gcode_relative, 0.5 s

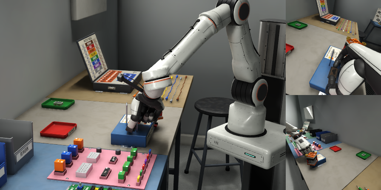R 532 -192 870, 21 -31 -93, -82 -57 0, 16, tips 24 39 154, 25 92 156, 9 61 101, -14 57 90, -30 56 81. Base. Camera 1482 868 1434, -66 -69 -29, -73 69 1

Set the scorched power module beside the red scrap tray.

G91 G1 X0.2 Y0.1 Z12.8 A0.0 B0.0 C0.0 S1.4
M100 (thumb) 0.7 4.3 -1.3
M100 (index) 0.5 -4.2 -1.2
M100 (middle) 0.0 0.8 -6.5
M100 (ring) 0.3 1.7 -6.4
M100 (little) -1.2 2.2 -4.8
